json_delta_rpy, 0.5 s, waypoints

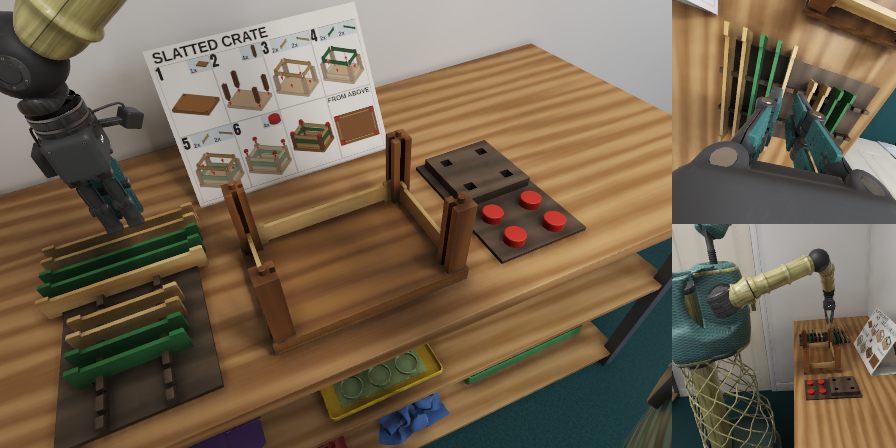R 775 172 965, 0 -1 -100, -97 26 0, 16. Base. Camera 213 162 1361, 60 -37 -71, -60 -79 -9

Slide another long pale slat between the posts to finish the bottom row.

{"arm": {"position": {"x": 4.8, "y": 12.9, "z": -105.9}, "rotation": {"roll": 0.3, "pitch": -0.6, "yaw": 0.0}}, "base": {"forward": 0.1, "left": 0.0, "turn_left": 0.0}}
